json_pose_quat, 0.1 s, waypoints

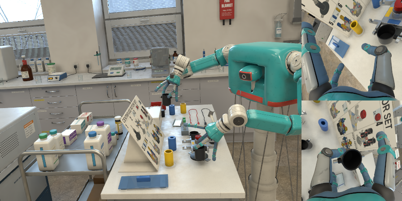R 531 -195 262, 55 7 -83, 13 -99 0, 43, tips 0 -28 123, 76 0 122, 0 29 122, -81 0 120. L 578 262 159, 54 -54 -65, -70 -71 0, 64, tips 0 40 123, 96 0 109, 0 -38 123, -93 0 111. Base. Camera 1091 1239 679, -30 -91 -28, -94 33 -8
{"right": {"position": [0.531, -0.195, 0.262], "rotation": [0.016, -0.955, -0.061, -0.291], "gripper": 0.043, "thumb": [0.000, -0.028, 0.123], "index": [0.076, 0.000, 0.122], "middle": [0.000, 0.029, 0.122], "ring": [-0.081, 0.000, 0.120]}, "left": {"position": [0.578, 0.262, 0.159], "rotation": [0.160, 0.840, -0.345, 0.388], "gripper": 0.064, "thumb": [0.000, 0.040, 0.123], "index": [0.096, 0.000, 0.109], "middle": [0.000, -0.038, 0.123], "ring": [-0.093, 0.000, 0.111]}, "base": [0.000, 0.000, 0.000]}

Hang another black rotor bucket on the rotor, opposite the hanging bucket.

{"right": {"position": [0.541, -0.140, 0.262], "rotation": [0.023, -0.953, -0.082, -0.290], "gripper": 0.029, "thumb": [0.000, -0.010, 0.115], "index": [0.075, 0.000, 0.122], "middle": [0.000, 0.004, 0.111], "ring": [-0.085, 0.000, 0.117]}, "left": {"position": [0.578, 0.261, 0.159], "rotation": [0.160, 0.839, -0.345, 0.388], "gripper": 0.065, "index": [0.097, 0.000, 0.108], "middle": [0.000, -0.039, 0.123], "ring": [-0.096, 0.000, 0.109]}}
